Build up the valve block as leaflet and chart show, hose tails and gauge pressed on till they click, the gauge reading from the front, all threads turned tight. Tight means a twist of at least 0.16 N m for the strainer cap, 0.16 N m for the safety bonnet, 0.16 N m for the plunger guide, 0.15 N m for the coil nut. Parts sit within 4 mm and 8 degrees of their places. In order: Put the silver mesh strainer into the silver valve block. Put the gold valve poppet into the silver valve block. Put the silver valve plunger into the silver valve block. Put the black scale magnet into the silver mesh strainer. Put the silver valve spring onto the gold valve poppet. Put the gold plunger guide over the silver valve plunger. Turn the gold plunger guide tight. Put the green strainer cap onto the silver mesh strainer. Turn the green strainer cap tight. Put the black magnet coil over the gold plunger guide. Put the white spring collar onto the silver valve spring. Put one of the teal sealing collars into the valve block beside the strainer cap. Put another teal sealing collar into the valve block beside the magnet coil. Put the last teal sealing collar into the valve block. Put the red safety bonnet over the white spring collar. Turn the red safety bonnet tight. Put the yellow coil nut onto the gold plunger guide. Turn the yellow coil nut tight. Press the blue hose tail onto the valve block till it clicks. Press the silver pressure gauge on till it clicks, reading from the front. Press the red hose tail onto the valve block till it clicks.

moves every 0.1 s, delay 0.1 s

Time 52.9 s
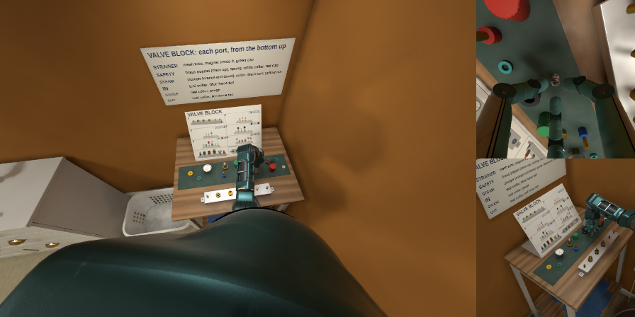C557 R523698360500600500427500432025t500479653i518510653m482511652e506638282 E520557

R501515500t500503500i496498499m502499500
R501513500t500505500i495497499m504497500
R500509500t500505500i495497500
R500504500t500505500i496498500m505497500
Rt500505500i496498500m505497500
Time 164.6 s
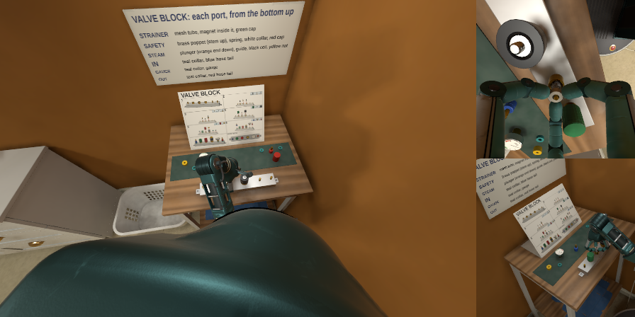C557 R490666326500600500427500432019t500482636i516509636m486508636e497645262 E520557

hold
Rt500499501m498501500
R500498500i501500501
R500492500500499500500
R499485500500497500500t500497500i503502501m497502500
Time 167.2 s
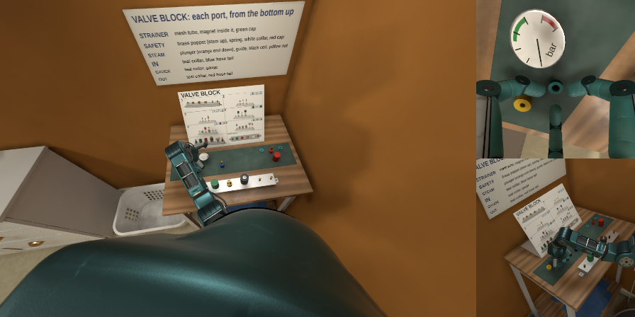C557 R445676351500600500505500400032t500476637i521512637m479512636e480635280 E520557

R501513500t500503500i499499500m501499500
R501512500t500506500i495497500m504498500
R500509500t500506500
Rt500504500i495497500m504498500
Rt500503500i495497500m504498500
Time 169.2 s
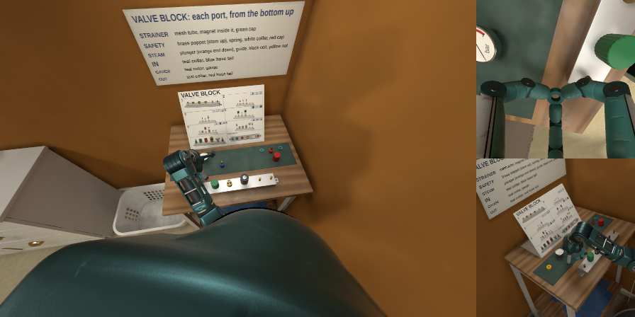C557 R455664333500600501491501400018t500483636i515508636m484509635e486642269 E520557

R515506474499507500500
R509509485
R504508493499501499500
R501504498
hold
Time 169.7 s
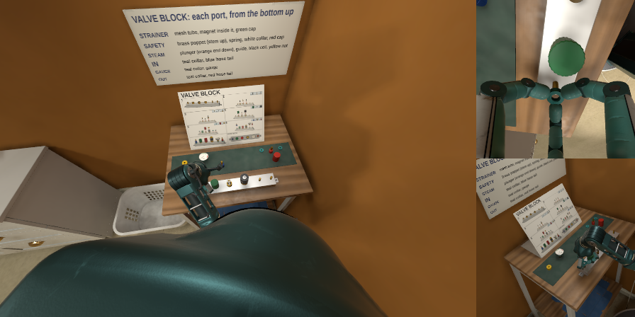C557 R461667321500600500481500402018t500483636i515508636m484509635e492645259 E520557

hold
hold
R501502500
R501504500
R500506500
R500506500
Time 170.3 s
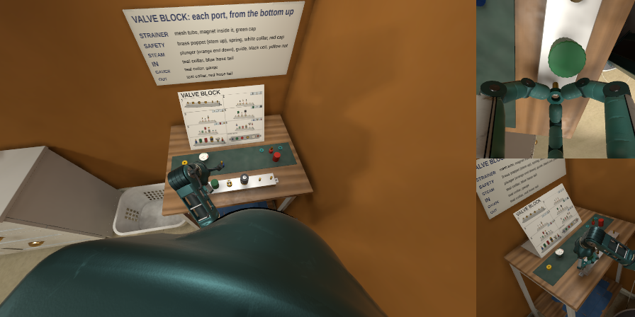C557 R461668321500600500481500402018t500483636i515508636m484509635e492645259 E520557

R500505500
R500505500
R500505500i497497498m503497498
R500505500i497497498m503497498
R500505500i497497498m503497498
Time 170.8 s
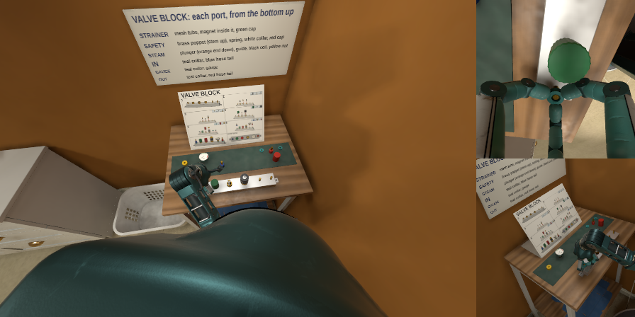C557 R461671321500600500481500402018t500483636i515508636m484509635e493646258 E520557

R500506500i497497498m503497498
R500505500i497497498m503497499
R500505500i497497498m503497499
R500505500i497497498m503497498
R500505500i497497498m503497498
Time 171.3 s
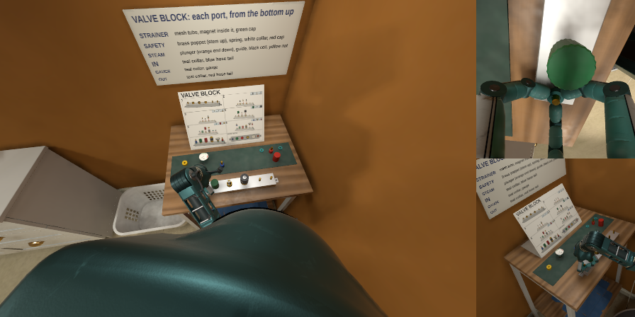C557 R461674321500600500481500402018t500483636i515508636m484509636e494646257 E520557

R500504500i497497498m503496498
Ri497497498m503497498
Ri497497498m503497498
Ri497497498m503497498
R500500501i497497499m503497499
Ri497497499m503497499
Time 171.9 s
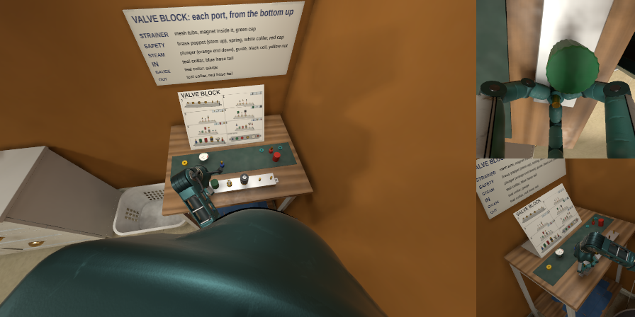C557 R461675321500600500481500402018t500483635i515508635m485509635e494646257 E520557

Ri497497498m503497498
R500501500t500502499i497496498m503497498
Ri497496498m503497498
Rt500501499i498498499m501498499
Rt500499500i500500501m500500501
Ri501501500m499500500
Rt500498500i502501500m498501500
Rt500498500i502501500m498501500
Rt500497500i503502500m497502500
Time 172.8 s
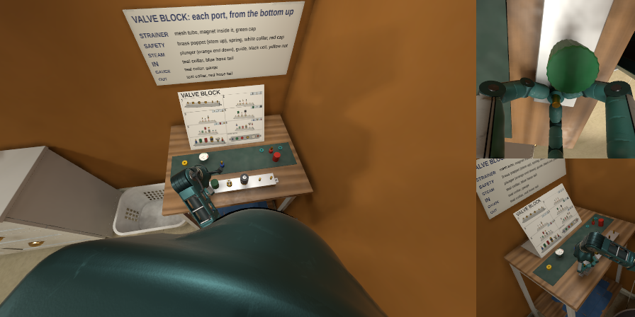C557 R461674321500600500481500402021t500481636i516509636m484509636e494646257 E520557

Rt500496500i504503500m496503500
Rt500496500i505503501m495503501
Rt500497500
Rm499501500
R500498500
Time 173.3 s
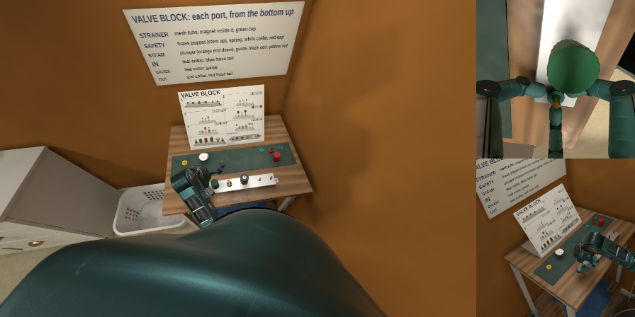C557 R461675321500600500481500402030t500476635i520512636m479512636e494646257 E520557

R500493499t500501500m500500501
R501480500
R501461501t500500501i499500500
R506452505500502500500
R514455512500505500500
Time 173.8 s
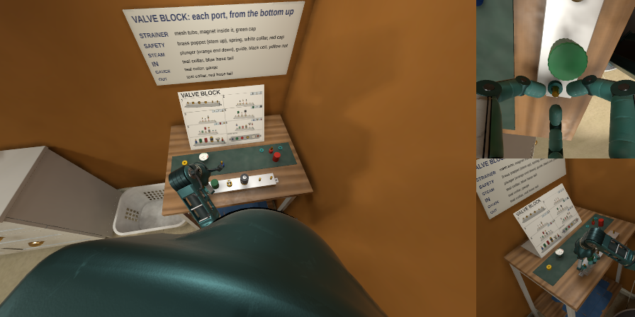C557 R461666321500600500481500402032t500477636i521512636m479512636e492645260 E520557

R527469522499508500500
R541484533499512500500
R551495541499515499500
R555499545500517499500
R556501545501517499500
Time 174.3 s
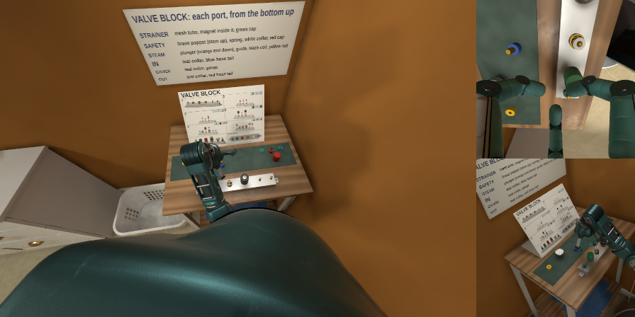C557 R475653331499600500468499405031t500476636i521512636m479512637e491641274 E520557

R556501545501517500500
R556506545501517500500
R556514546501517499500
R557526546501517499500
R556536546501517499500
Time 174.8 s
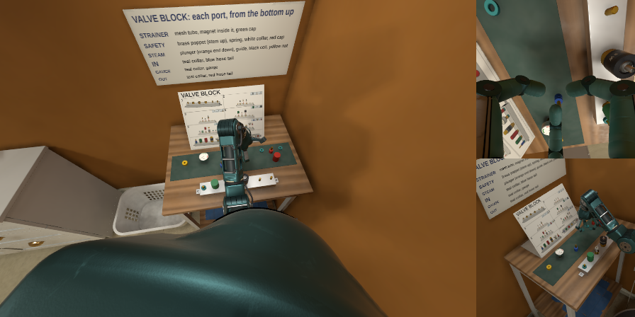C557 R504654354499600499441499419031t500476636i521512636m479512637e501635289 E520557

R553541543501516499500
R547540539501514499500
R535531529502511499500
R520519517502507499500
R508509508
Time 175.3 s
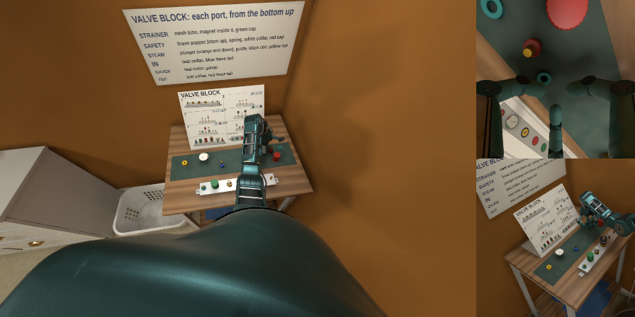C557 R532673376499600498420498440031t500476636i521512636m479512637e511624301 E520557

hold
hold
hold
hold
hold
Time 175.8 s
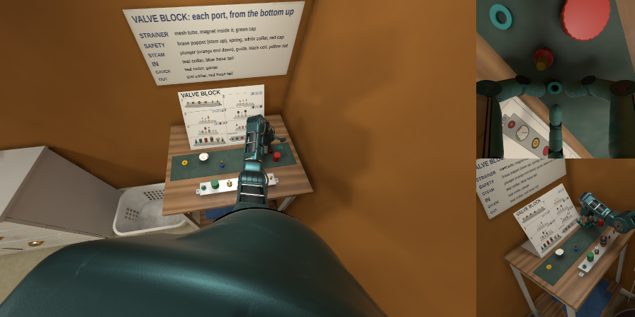C557 R534676378500600500419500442031t500476636i521512636m479512637e512623303 E520557

R500502500
R500505501
R500510501
R500514501t500502500i498499500m503499500
R500512500t500505500i496498500m504497500
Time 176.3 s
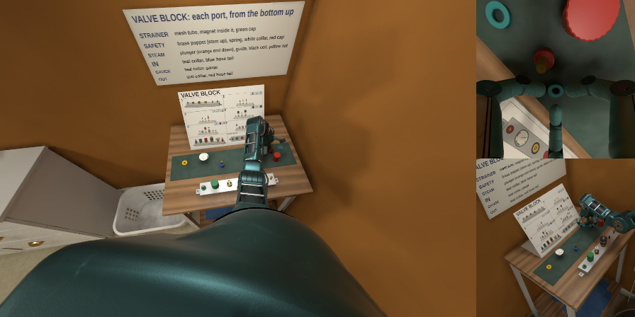C557 R534678379500600500419500442031t500476636i521512636m479512637e512623303 E520557

R500508500
Rt500504500i496498500m504497500
Rt500503500i496498500m504497500
Rt500503500i496498500m504498500
Rt500499500i499500500m501500500
Rt500500499i498499498m503498498
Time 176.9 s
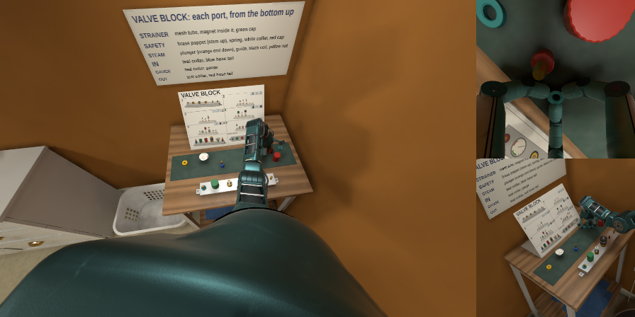C557 R534681379500600500419500442019t500482637i516509637m484509637e512623303 E520557

Rt500502498i496498497m504497497
hold
R500495499
R500487497
R499471491
R497460481
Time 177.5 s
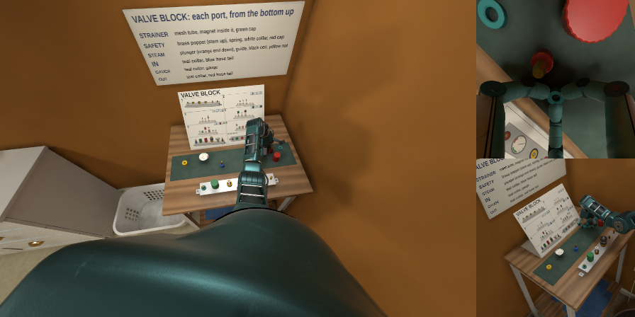C557 R534679378500600500419500442018t500482636i515509636m485509636e512623303 E520557

R495464466
R493475454
R492488446
R492496444
R492500443
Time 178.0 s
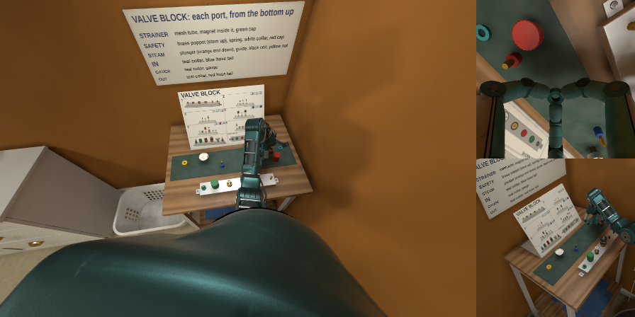C557 R532664361500600501419501442018t500482636i515509636m485509636e510634290 E520557

R492501445
R492502449
R493503457
R495506472
R498510485
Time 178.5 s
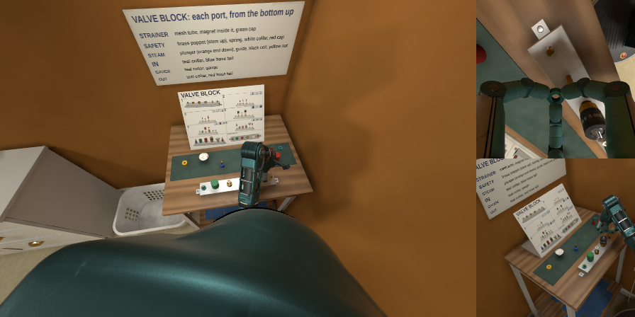C557 R527665334500600501419501442018t500482636i515509636m485509636e507644269 E520557

Ri496497498m504497498
R500503499i496497498m504497498
Ri497497498m504497498
Rm504497498
R500501500m504497498
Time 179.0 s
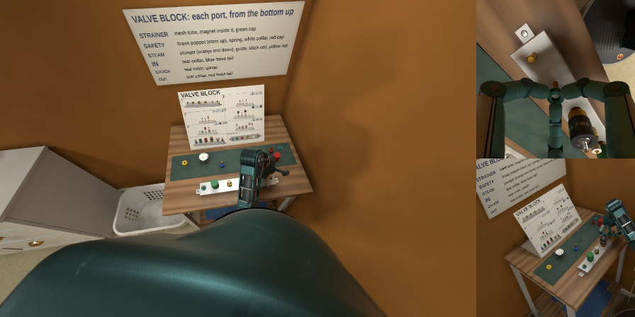C557 R527667330500600500419500442018t500482636i515508636m485509636e507645264 E520557

R500503500i497497498m504497498
R500505500
R500505500
R500505500
R500505500
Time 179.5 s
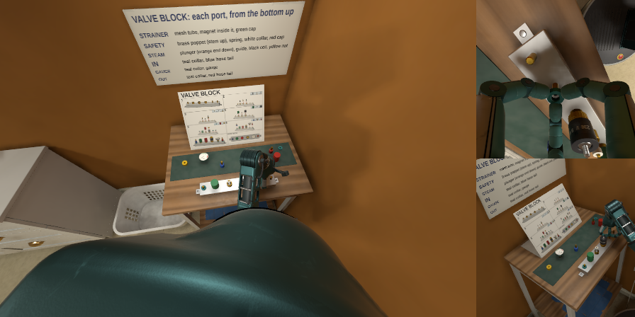C557 R527669330500600500419500442018t500482636i515509636m485509636e507645264 E520557

R500506500
R500506500
R500505500
R500505500
R500505499
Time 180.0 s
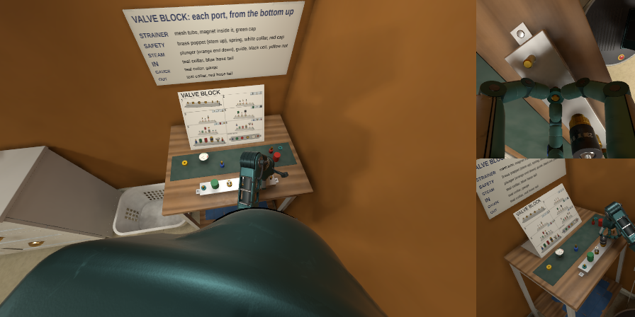C557 R527672330500600500419500442018t500482636i515509636m485509636e506645262 E520557

R500505499
R500505500i497497498m504497497
R500505500
R500505500
R500504500i497497498m503497497
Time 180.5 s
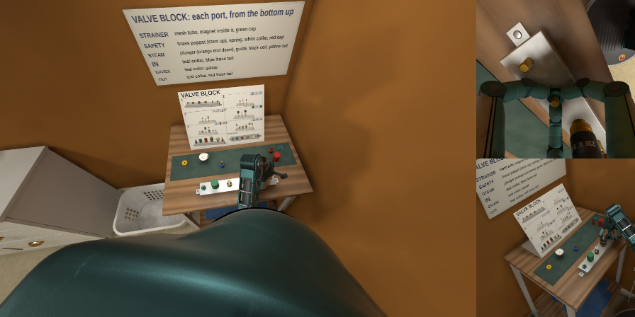C557 R527674330500600500419500442018t500482636i515509636m485509636e506646261 E520557

Ri497497498m503497498
R500500500i497497498m503497498
Ri497497499m503497499
Ri497497498m503497498
Ri497497498m503497498
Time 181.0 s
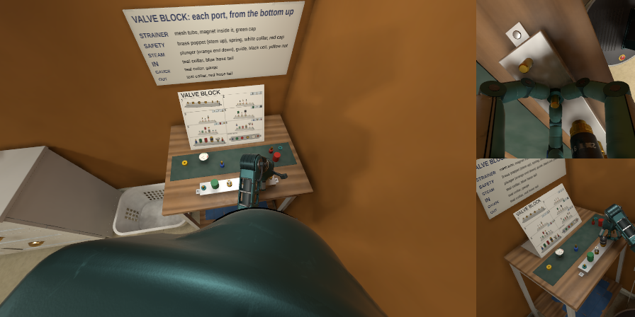C557 R527674330500600500419500442018t500482635i515508636m485509635e506646261 E520557

Ri497497498m503496498
Ri497497498m503496498
Rt500501500i499498499m502498499
Rt500500501i499500500m501500500
Rt500499500i501500500m499500500
Rt500498500i502501500m498501500
Rt500497500i502501500m498501500
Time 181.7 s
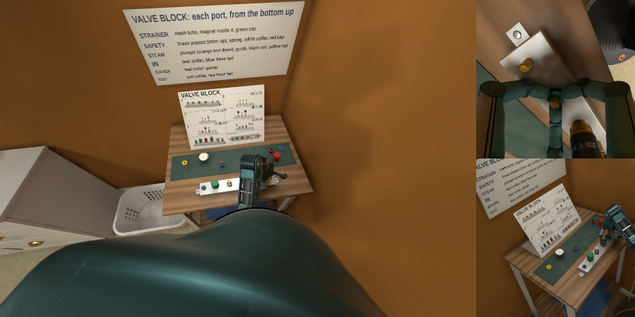C557 R527674330500600500419500442020t500481636i516509636m484509636e506646261 E520557

Rt500497500i503502500m497502500
Rt500495500i504502500m496502500
Ri504502500m496502500
Rt500496500i502501500m497502500
Rm499501500
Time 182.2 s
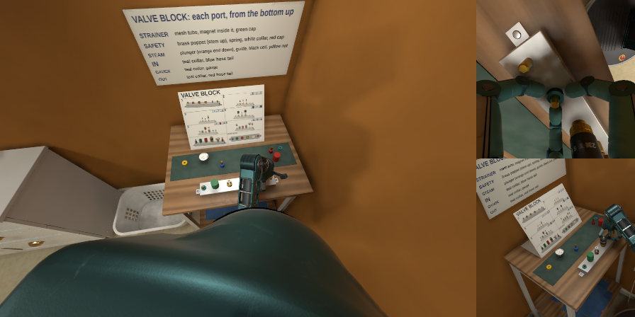C557 R527674330500600500419500442030t500476636i520511636m480511635e506646261 E520557

R500497500
R500490500t500501500m501500500
R501479502
R503468506t500502501i501500501m500500501
R510468516500501500500t500501501
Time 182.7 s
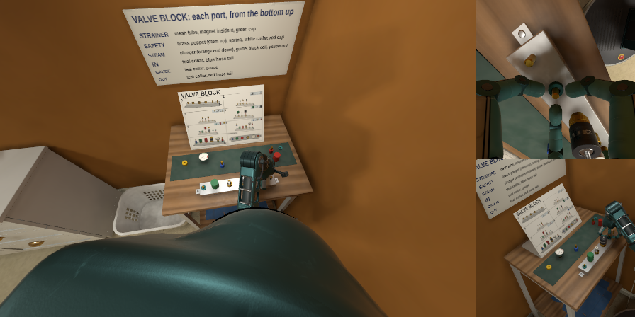C557 R527670330500600500419500442031t500475635i520511636m480512635e506645263 E520557

R519478530
R528490543500502500500
R534497553500502500500
R538500559500502500500
R539500561500502500500
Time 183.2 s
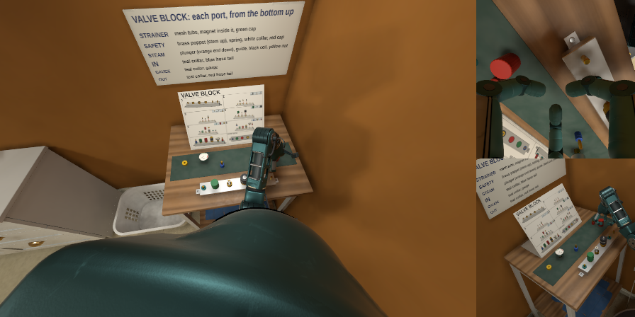C557 R540661350500600499417500444031t500476636i520512636m479512636e512638282 E520557

R537503557501502500500
R533509551502502499500
R529516546502502499500
R523525536
R517532527
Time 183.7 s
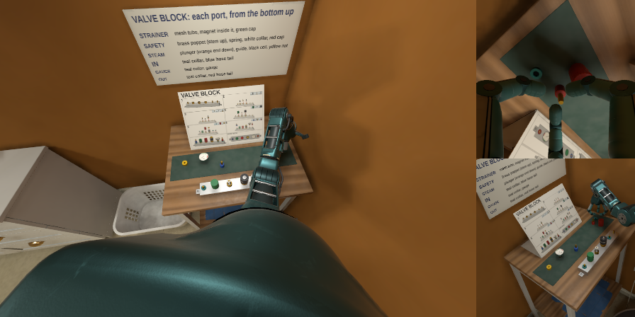C557 R556664374500600499415499447031t500476636i520512636m479512636e523620304 E520557

R510529516
R504519507
R500510501
hold
hold
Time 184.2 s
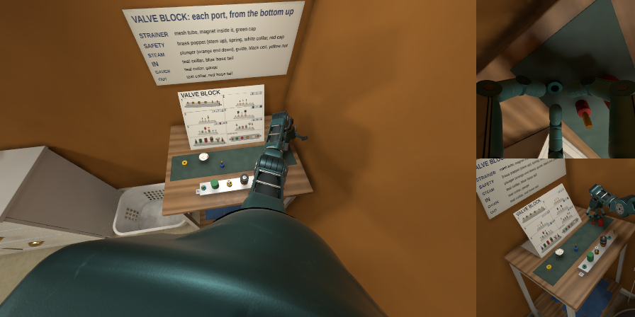C557 R561675382500600500415500447031t500476636i520512636m479512636e526611310 E520557

hold
R500503501
R500505501
R500510501
R500513500t500503500i498499500m502499500
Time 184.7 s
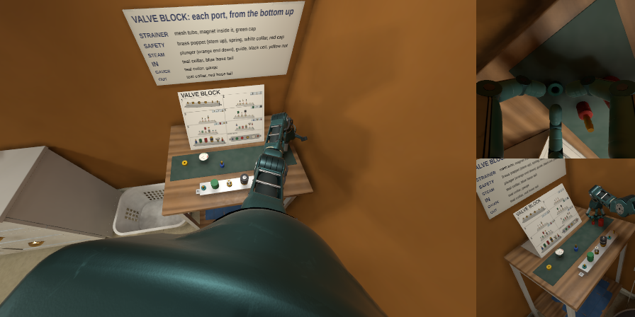C557 R561677382500600500415500447031t500476636i520512636m479512636e526611310 E520557

R500512500t500505500i496498500m504498500
R500508500i496497500m504498500
R500504500500501500500t500504500i496497500m504498500
Rt500503500i496498500m504498500
Rt500503500i496498500m504498500
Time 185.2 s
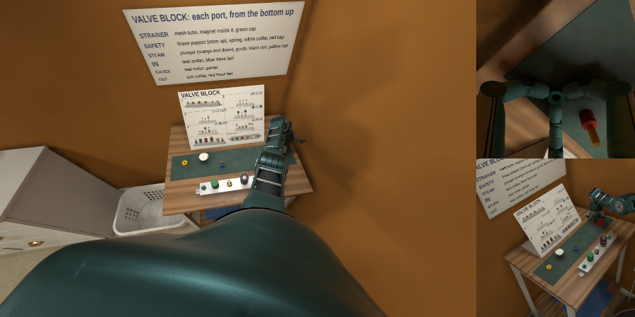C557 R561681382500600500415500448021t500482636i516509636m483510636e526609312 E520557

Rt500499499i499499499m501499499
R500502500t500501498i497498497m503498497
Rt500502498i496498497m504498497
R500500500
R500496500
R499489499
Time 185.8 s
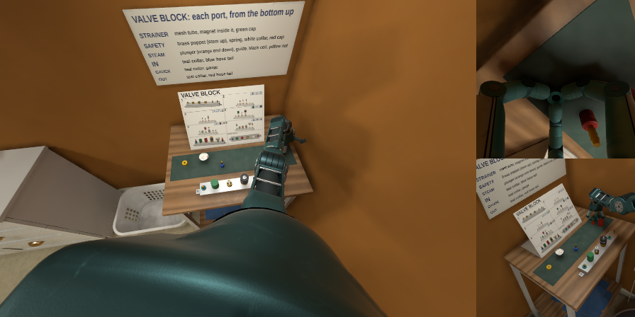C557 R561681382500600500415500448018t500483635i515509635m485509635e526609312 E520557

R498476494
R495466487
R490465476500501500500
R485471465
R482483456499502501500
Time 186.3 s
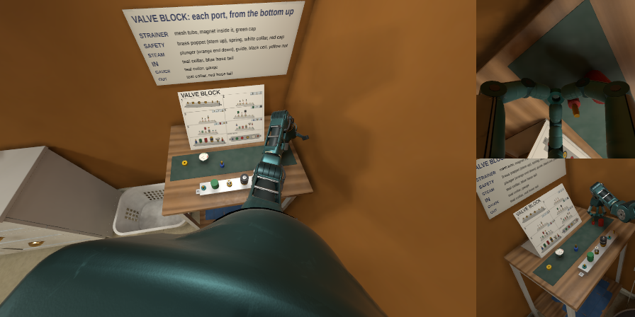C557 R559669377501600501415501448018t500483635i515509636m485509636e524618305 E520557

R481493452
R481499450499502500500
R481500451499502500500
R480501451
R480501451498502501500
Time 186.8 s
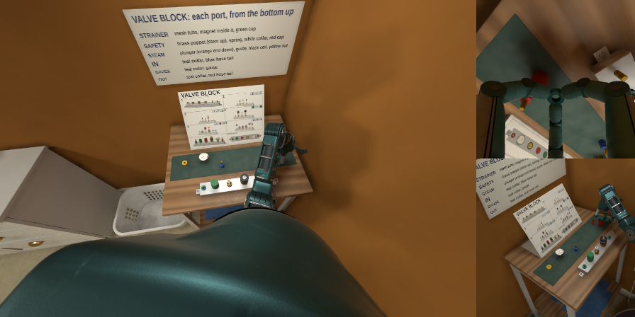C557 R550664356501600501413501451018t500483635i515509636m485509636e517635287 E520557

R483502456
R486503463499502500500
R490507475
R494509486
R498507495
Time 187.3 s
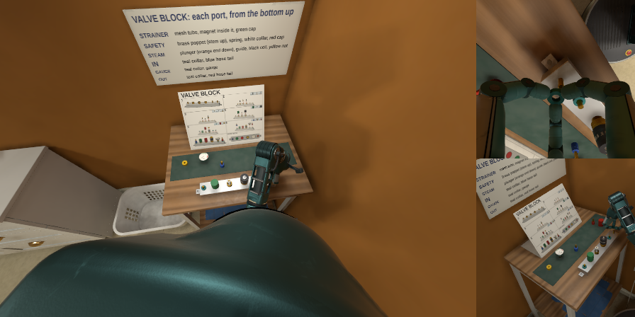C557 R541665333501600501412501453018t500483635i515509636m485509636e511643271 E520557

hold
hold
hold
R500500500
R500502500
R501505501
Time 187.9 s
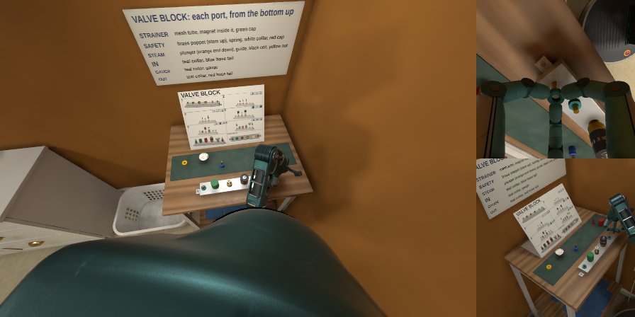C557 R540667332500600500412500453018t500483635i515509636m485509636e511644269 E520557

R501506501
R501506500
R500505500
R500505500
R500505500
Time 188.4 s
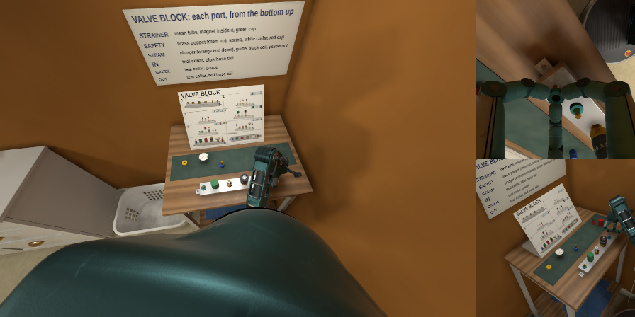C557 R541670332500600500412500453018t500483635i515509636m485509636e511644268 E520557

R500506500
R500506500
R500505500
R500505500
R500505500i497497498m503497498
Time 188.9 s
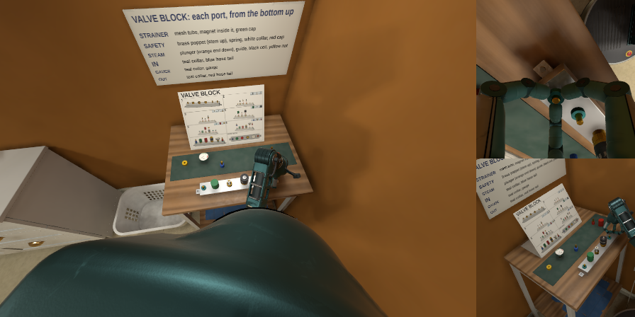C557 R541673332500600500412500453018t500483635i515509636m485509636e510644267 E520557

R500505500
R500505500
R500504500i497497499m503497498
hold
R500500500
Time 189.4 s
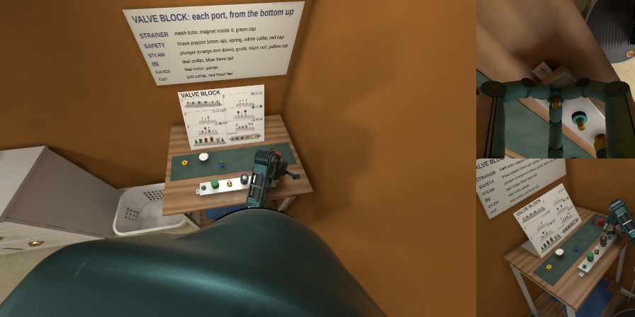C557 R541675332500600500412500453018t500483635i515509635m485509635e510644266 E520557

Ri497497499m503497499
Ri497497498m503497498
Ri497497498m503497498
Ri497497498m503497498
Ri497497498m503496498
Rt500501500i498499499m502498499
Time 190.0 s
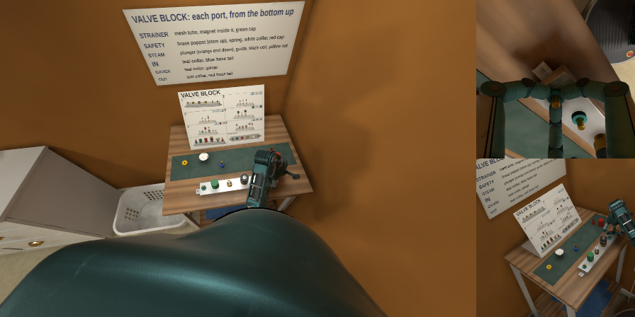C557 R541674332500600500412500453018t500483636i515508636m485509636e510644266 E520557

Rt500501500i499500500m501500500
Rt500499500i501500500m499500500
Rt500498500i501501500m498501500
Rt500497500i502501500m498501500
Rt500497500i503502500m497502500
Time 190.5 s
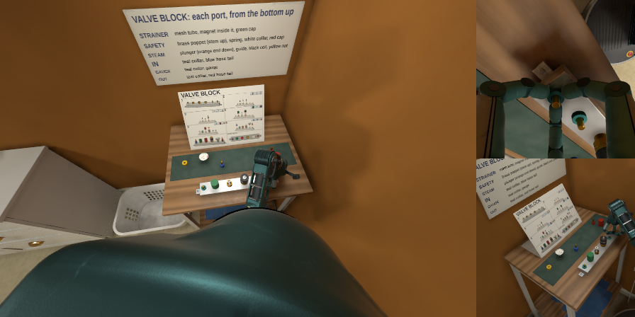C557 R541674332500600500412500453020t500482636i515509636m484509636e510644266 E520557

Rt500495500i504503500m496502500
Ri504503500m496502500
Rt500496500i504502500m497502500
Rt500499500
R500498500t500501500
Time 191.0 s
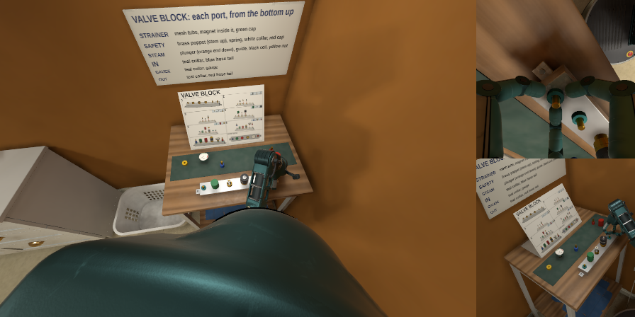C557 R541675332500600500412500453031t500476636i520512635m480512635e510644266 E520557

R500494500
R500486500i500500501m500500501
R500477500t500500501
R500474500
R500480500
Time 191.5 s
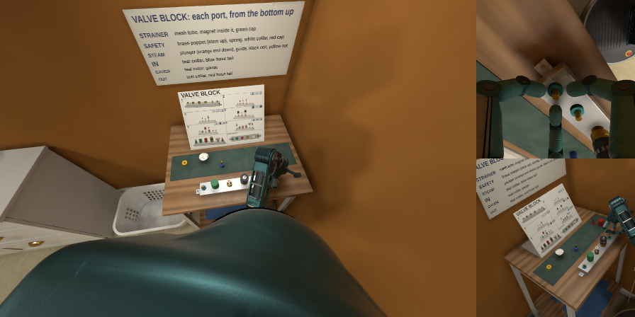C557 R541669332500600500412500453032t500477636i521512636m479512636e511644268 E520557

R500488500t500499500
R500495500
hold
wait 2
Rt500494506i505503506m495503506
Rt500480514i519511515m481511515
